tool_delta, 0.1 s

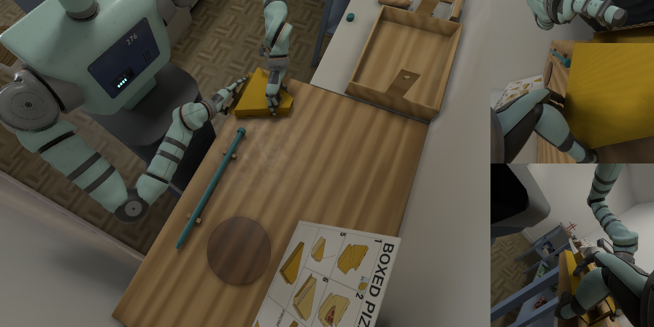R -99 730 513, 41 87 26, 53 -46 71, 66, tips 15 15 90, 15 60 89, 4 129 85. L 61 702 486, 36 92 -18, 45 0 89, 57, tips 12 10 102, 13 -83 105, 6 -36 62. Base. Camera 1548, -7 93 36, 100 8 0

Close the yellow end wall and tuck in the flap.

R495504503503506490502t499500501i498504503m500500500 L503500506501500500485t505495501i503509502m500499499 B500500500
